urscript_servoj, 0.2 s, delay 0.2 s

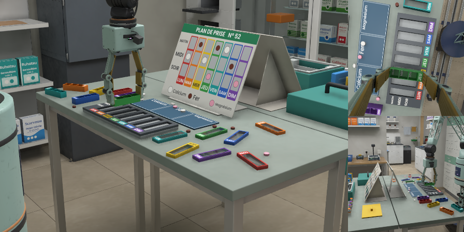R joints -28 47 111 2 22 115, 670 350 84, 0 2 -100, -100 -1 0, 105. Torso joints 262. Base. Camera -242 -1112 546, 58 76 -30, 79 -61 -1
servoj([-0.4931, 0.8193, 1.9335, 0.0421, 0.3779, 2.0156])
rq_move(103)
set_torso([0.262])
set_base([0.000, 0.000, 0.0000])

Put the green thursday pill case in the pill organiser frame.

servoj([-0.4542, 0.8404, 1.9681, -0.0068, 0.3338, 2.0364])
rq_move(116)
set_base([0.000, 0.000, -0.0001])
